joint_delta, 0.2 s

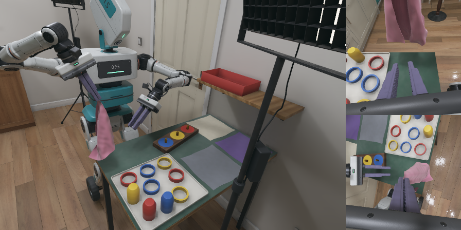R joints 123 50 -94 84 -57 93 38, 492 -218 381, 12 39 -91, 6 -92 -38, 2. L joints 76 35 -77 105 91 -51 -15, 475 -55 184, 13 -73 -67, -98 -18 0, 24. Torso joints 335. Base. Camera 1251 -425 723, -69 55 -48, 59 80 8

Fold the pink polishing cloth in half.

R508496491501499500430498 L504501494500503504500500 B500500500
